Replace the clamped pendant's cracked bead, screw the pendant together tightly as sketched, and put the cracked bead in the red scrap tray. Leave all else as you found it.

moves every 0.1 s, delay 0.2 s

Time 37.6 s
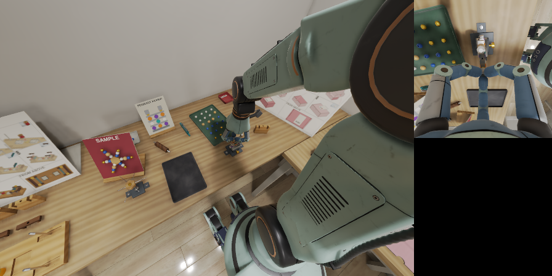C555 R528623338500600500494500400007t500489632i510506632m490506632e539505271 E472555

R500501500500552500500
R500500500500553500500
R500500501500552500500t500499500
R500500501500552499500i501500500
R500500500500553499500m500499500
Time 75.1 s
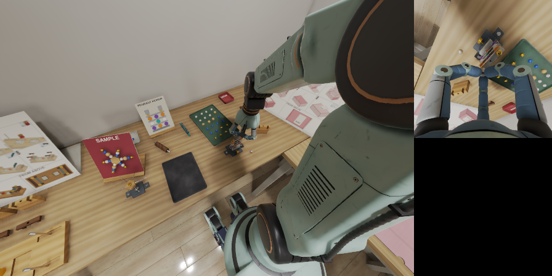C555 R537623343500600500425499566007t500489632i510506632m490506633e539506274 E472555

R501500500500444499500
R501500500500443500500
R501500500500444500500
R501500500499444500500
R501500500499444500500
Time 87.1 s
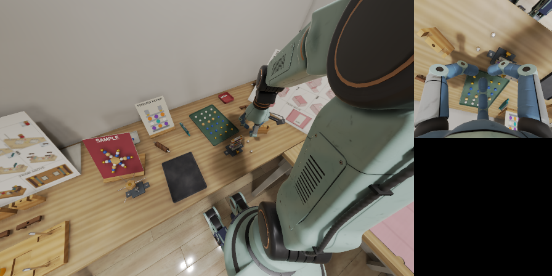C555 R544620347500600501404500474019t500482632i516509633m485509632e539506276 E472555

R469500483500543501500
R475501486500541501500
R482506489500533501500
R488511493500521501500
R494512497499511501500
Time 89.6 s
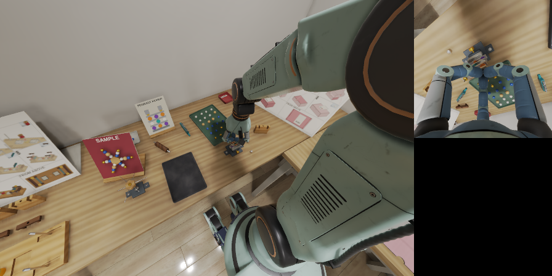C555 R528622338500600500415500552003t500490632i509505632m492505632e539505271 E472555

R487489492
R480494488
R474501485
R472513484
R476524486
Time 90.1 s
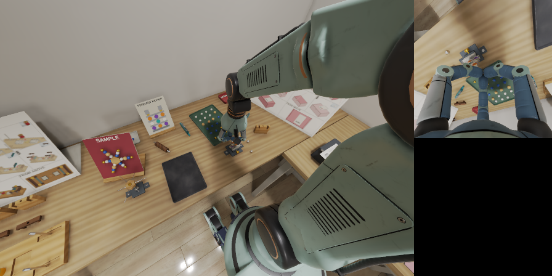C555 R520618333500600500415500552003t500490632i508505632m492505632e541504266 E472555

R485535491
R495540497
R499540499
R500536500
R500529500
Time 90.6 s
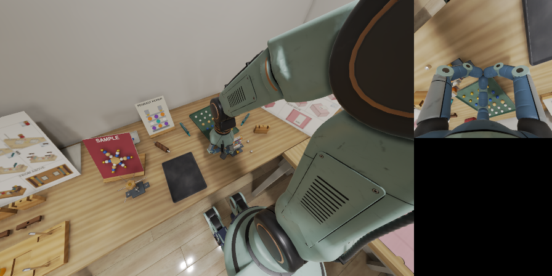C555 R513636329500600499415501553003t500490632i508505632m492505632e536507278 E472555

R501522500
R501516500
R500512500m508494494
R499510500
R500508500
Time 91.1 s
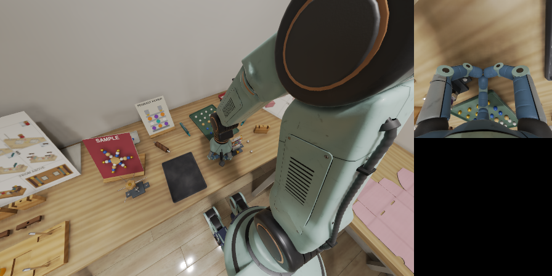C555 R513648329500600500415500553003t500490632i508505632m492505632e531511288 E472555

R500504500
R500501500
hold
hold
Rt500503498i496497497m504498497
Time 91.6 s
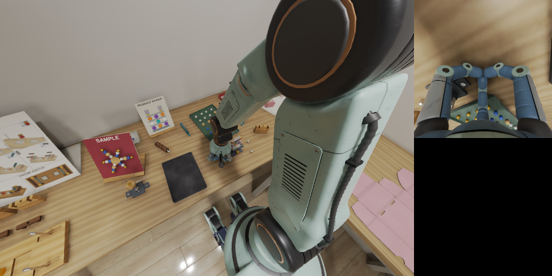C555 R513650329500600500415500553003t500490632i508505632m491504632e530512289 E472555

Rt500500499i500499500m501500500
Rt500498500i502501500m498501500
Rt500496500i504503500m496502500
Rt500492500i507504500m493504500
hold
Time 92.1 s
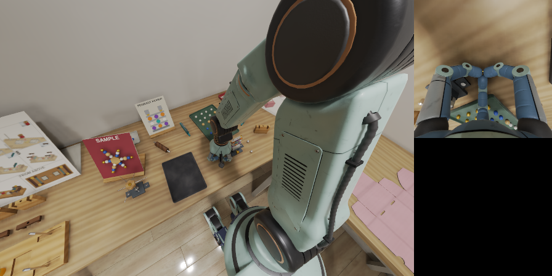C555 R513650329500600500415500553007t500488632i510506632m490505632e530512289 E472555

Rt500496500
hold
hold
Rm500501500
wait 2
R500496500
R500492500
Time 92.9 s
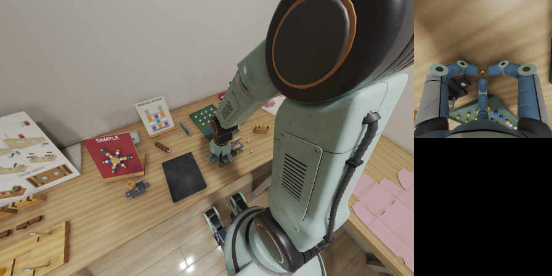C555 R513650329500600500415500553020t500482632i516509632m485509632e530512289 E472555

R500490500
R500488500
R500483500
R500476500
R500469500
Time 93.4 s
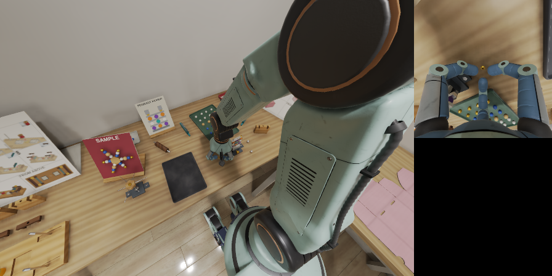C555 R513644329500600500415500553020t500482632i516509632m485509632e533509284 E472555

R501464501
R504460502
R508461505500498500500
R519471511500484500500
R529482517500470499500
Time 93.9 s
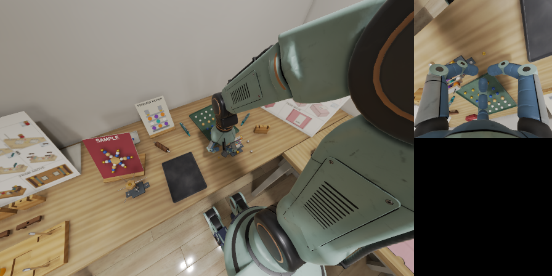C555 R514624330500600500414500552020t500482632i516509632m485509632e540505268 E472555

R534492520500462499500
R535498520500458499500
R531500518499458499500
R527501515500459499500
R520506511500468499500
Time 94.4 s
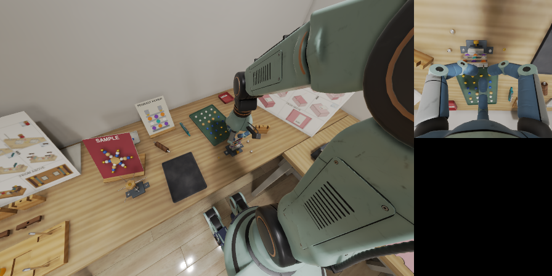C555 R531619339499600500401499487020t500482632i516509632m485509632e539505269 E472555

R513511507500478499500
R506512504500489500500
R501511501
R500509500
R500506499t500505500i496498500m504497500
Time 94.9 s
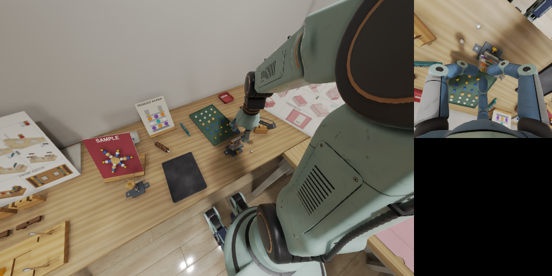C555 R537624343499600500412499453020t500482632i516509632m485509632e539506275 E472555

R500503500
Rt500505500i496498500m504498500
Rt500504500i496498500m504498500
Rt500504500i496498500m504498500
Rt500504500i496498500m504498500
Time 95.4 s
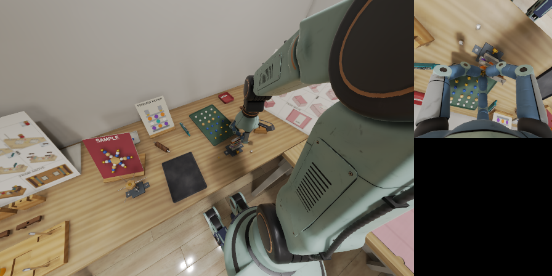C555 R537626343500600500412500453009t500488632i511507632m489506633e539507277 E472555

Rt500504500i496497500m504497500
Rt500500501i496497500m501500500
Rt500502499i498498498m503498498
Rt500504496i494497494m506496494
R500501500t500506495i493496493m509495493
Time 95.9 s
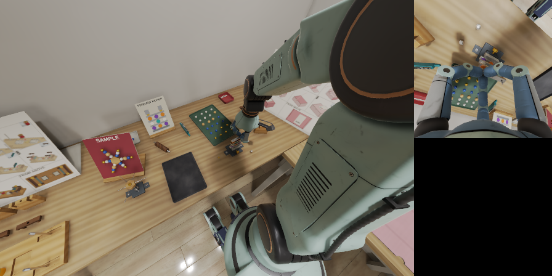C555 R537625343500600500412500453004t500490634i508505634m491505634e539506276 E472555

Rt500505496i494497495m507496495
Rm507496495
hold
hold
R500496500
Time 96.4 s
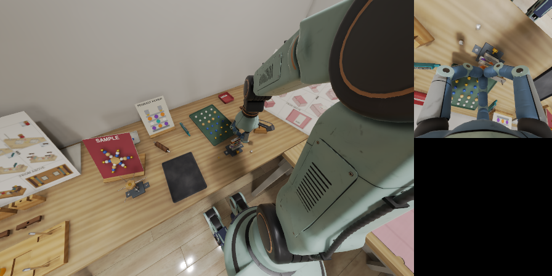C555 R537626343500600500412500453003t500491633i508505633m491505633e539506276 E472555

R500491500
R500488500i493496494m508496494
R501487500
R506488499
R513489498t500506496
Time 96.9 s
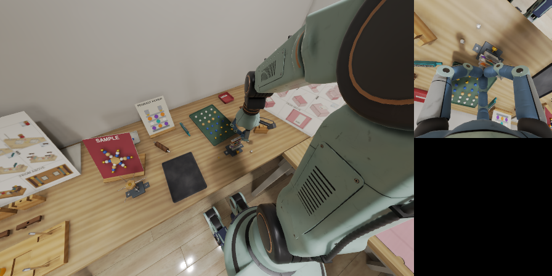C555 R538621343500600500412500453003t500491633i508505633m491505633e539506273 E472555

R522493497
R529497496
R534501495
R536506495i492495494m508495494
R530518496
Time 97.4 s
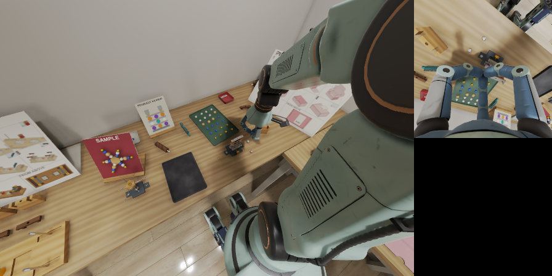C555 R550618341499600500412499453003t500491633i508505633m491505633e539505271 E472555

R520529497t500506495i491495493m509495493
R511537499500499499500t500507495
R503539500
R500537500
R500532500
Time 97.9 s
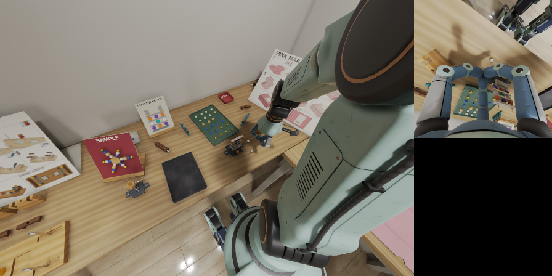C555 R560631340500600500412499453003t500491633i508505633m491505633e541507279 E472555

R500527499
R499520499
R499515500
R500512500
R500509500
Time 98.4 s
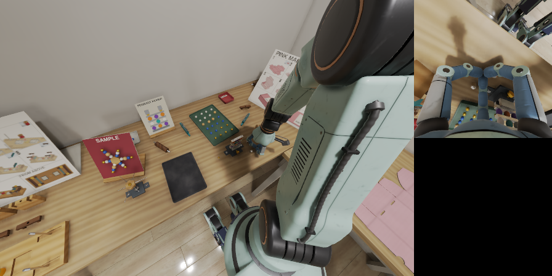C555 R560647340500600500412500453003t500491633i508505633m491505633e544512294 E472555

R500508500
hold
hold
hold
Rt500505497i493496495m507496495
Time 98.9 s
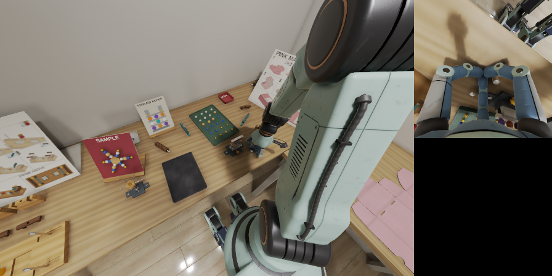C555 R560650340500600500412500453003t500491633i508505633m491505633e545514297 E472555

Rt500502499i498499498m503498498
Rt500499500i501501500m499501500
Rt500497500i503502500m497502500
R500501500t500494500i505503500m495503500
Rt500492500i507503500m494504500
hold
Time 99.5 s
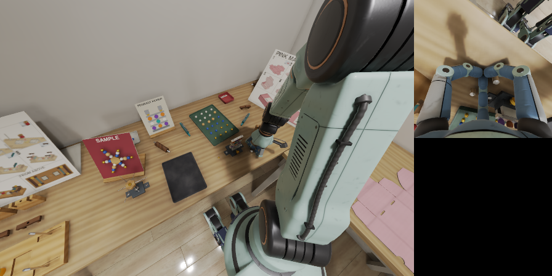C555 R560650340500600500412500453007t500489633i510506633m490506633e545514297 E472555

Ri503501500m496502500
Ri501501500m498500500
Rm499500500
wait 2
R500496500
R500492500
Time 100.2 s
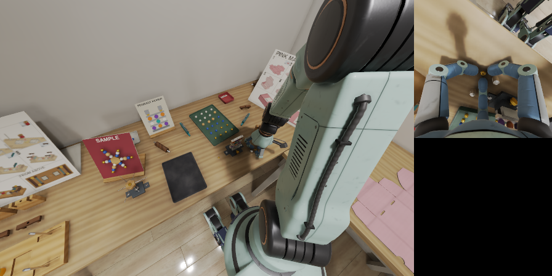C555 R560650340500600500412500453020t500482633i516509632m484509632e545514297 E472555

R500489500
R500487500
R500482500
R500475500t500498500i502501500m499501500
R500467500
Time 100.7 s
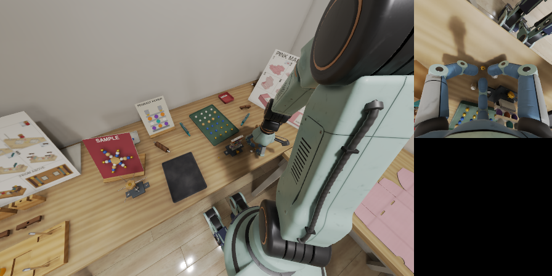C555 R560644340500600500412500453020t500482633i516509632m484509632e543511291 E472555

R500461500
R497461500
R492465501500503500500
R485473502500517500500
R480482502500532500500
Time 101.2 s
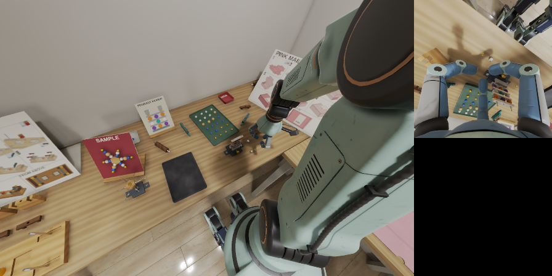C555 R558624340500600501411500454024t500480633i517510633m483510632e540506275 E472555

R475491502500543500500
R473497501500548501500
R472499502500549501500
R472500502500549501500
R473500502500549501500
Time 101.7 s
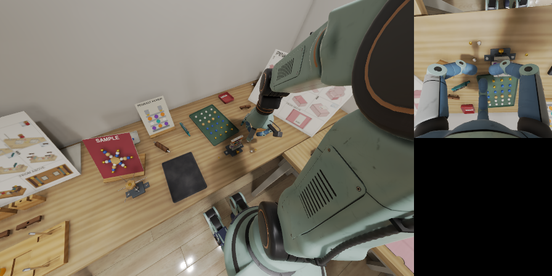C555 R545619341500600500404500529024t500480633i517510633m483510632e539505270 E472555

R473501502500548500500
R478506501500539500500
R485511501501527501500
R493513500501515501500
R498514500
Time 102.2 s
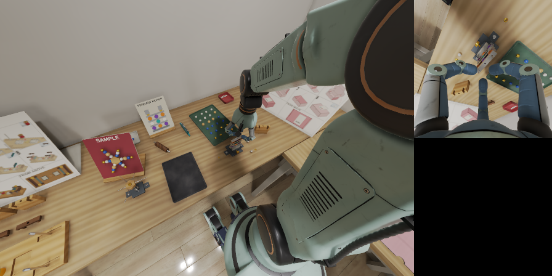C555 R533622341501600500449500586024t500480633i517510633m483510632e539506273 E472555

R500511500
R500508500t500506500i496498500m504497500
hold
R500501500i496497500
Rt500504500i496497500m504498500
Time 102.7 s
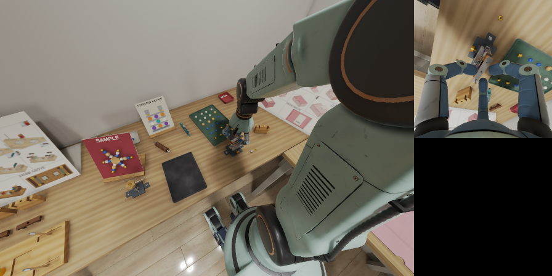C555 R532627341500600500453500588017t500484633i515509633m486508633e538506276 E472555

Rt500499500i496497500m501500500
Ri495497500
Ri498498500m499500500
Rt500503499i499499499m502498499
Rt500503499i500499498
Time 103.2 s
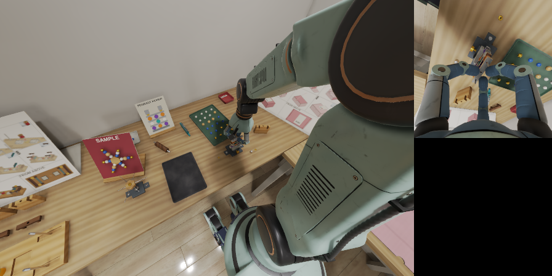C555 R532627341500600500453500588012t500484633i510507633m488508633e538506276 E472555

hold
Ri499498498
hold
hold
R500497500
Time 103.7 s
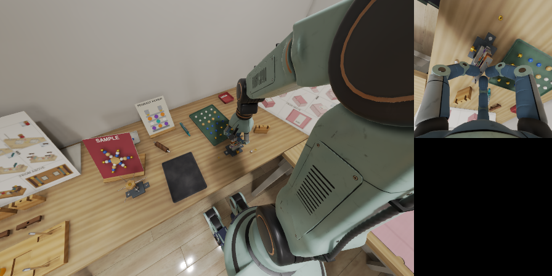C555 R532627341500600500453500588011t500485633i510507632m489507632e538506276 E472555

R500493500
R500491500
R500491500
R500491500
R501490500
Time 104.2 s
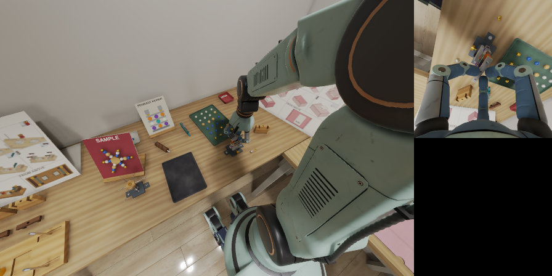C555 R532624341500600500453500588010t500485633i510507632m489507632e539506274 E472555

R505489499
R511489498
R521492496
R530497495
R539500493
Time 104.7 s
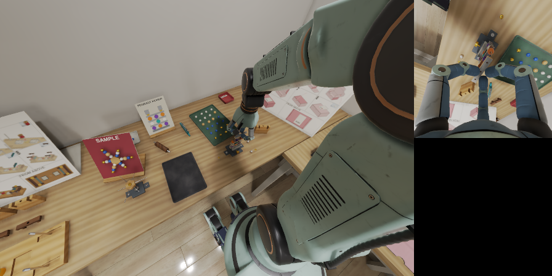C555 R537618341500600501453499588010t500485633i510507632m489507632e539505269 E472555

R545500492
R547500491
R547503491499500499500
R541512493
R531524495
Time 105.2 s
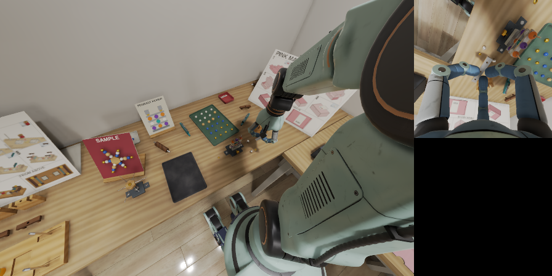C555 R560618336499600500453499588010t500485633i510507632m489507632e539505269 E472555

R517534497
R506540499
R501541500
R500536500
R500529499
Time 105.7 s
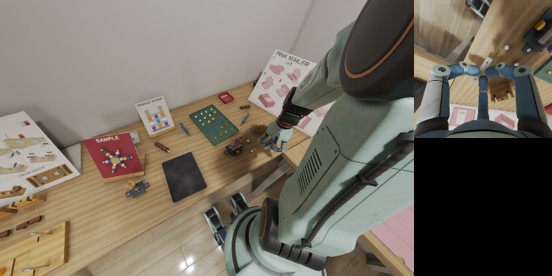C555 R569636335500600500453500588010t500485633i510507632m489507632e544508284 E472555

R500523499
R500516500
R500512500
R500509500
R499508500
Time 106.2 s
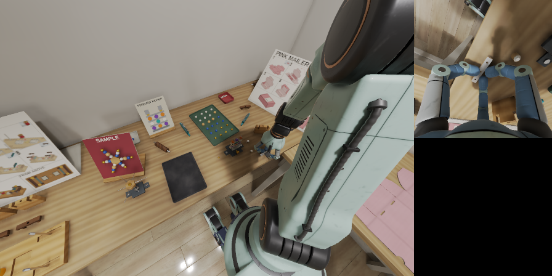C555 R569648335500600500453500588010t500485633i510507632m489507632e547512293 E472555

R500505500
hold
hold
Rt500501500i500499500
Rm500499500
Rt500499500i501501500m499501500
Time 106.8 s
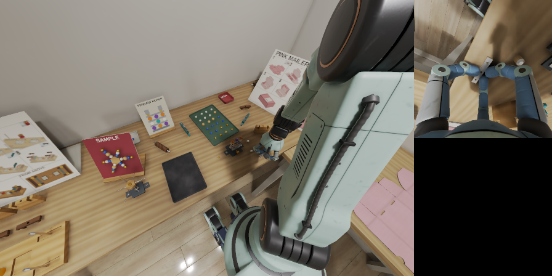C555 R569650335500600500453500588010t500485632i510507632m490507632e548513295 E472555

Rt500496500i503502500m497502500
Rt500494500i505503500m495503500
Rt500496500i505503500m495503500
Ri504502500m496502500
hold
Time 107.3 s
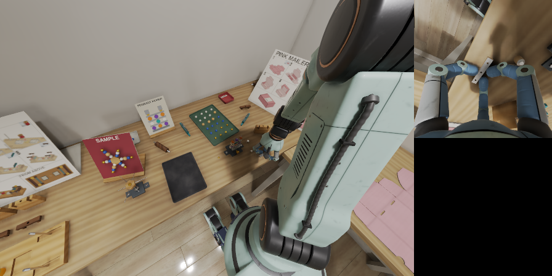C555 R569650335500600500453500588018t500481632i513509632m486509632e548513295 E472555

Ri502500500m498500500
hold
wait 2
R500496500
R500493500
R500491500
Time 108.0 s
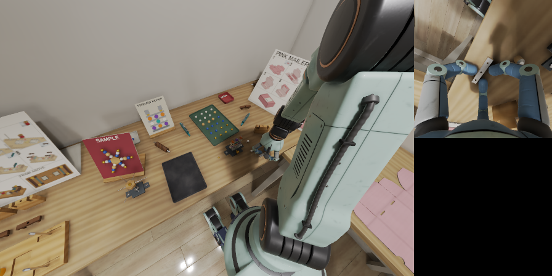C555 R569650335500600500453500588024t500480632i517510632m483510632e547513295 E472555

R500489500
R500483500
R500476500
R500469500t500503499i497498499m503498498
R499462500t500502500i499499500m502499500
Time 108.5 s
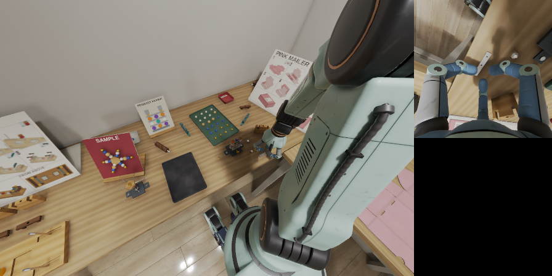C555 R569641335500600500453500588024t500480632i517510632m483510632e545509287 E472555

R495459501t500503499i497497498m504497498
R488460501500499500500t500499501i501500501m499500501
R475470502500494500500t500502499i497498499m503498499
R462482503500488500500t500499501i501501502m499501502
R454493504499485501500
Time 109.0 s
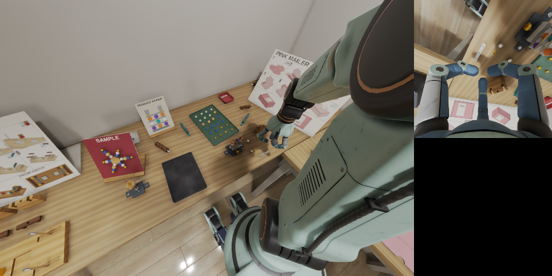C555 R564621335500600500450500587019t500482632i515508631m485508631e539505270 E472555

R450498504499484501500t500499501
R453500504500484501500m499500500
R456501503500483501500
R463501502500484501500
R469502502500484501500
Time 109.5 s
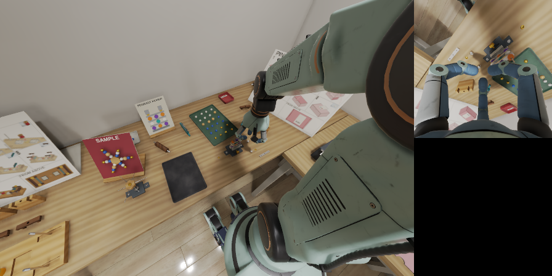C555 R539619337501600500427501568020t500482633i516509633m484509633e539505267 E472555

R478506502500488501500
R485511502500492501500
R492514501
R498514500
R500514500
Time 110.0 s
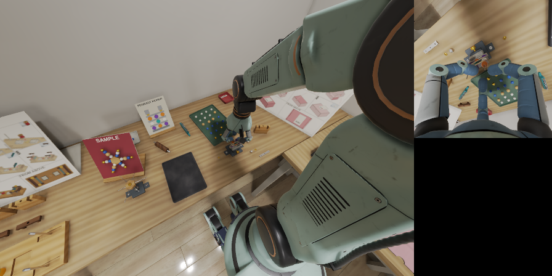C555 R528623338500600500415500553020t500482633i516509633m484509632e539505271 E472555

R500514500
R500511500
R500508499
hold
R500501500
